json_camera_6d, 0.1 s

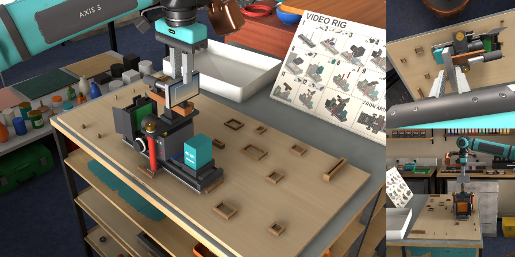R -24 -117 850, 1 82 57, -70 -40 59, 23. Base. Camera 665, -1 -82 -57
{"arm": {"position": [-0.024, -0.117, 0.850], "rotation": [-0.710, 0.410, -0.573, -0.704, -0.397, 0.588], "gripper": 0.023}, "base": [0.000, 0.000, 0.000]}

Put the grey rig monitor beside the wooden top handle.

{"arm": {"position": [-0.024, -0.159, 0.821], "rotation": [-0.710, 0.410, -0.573, -0.704, -0.397, 0.588], "gripper": 0.023}, "base": [0.000, 0.000, 0.000]}
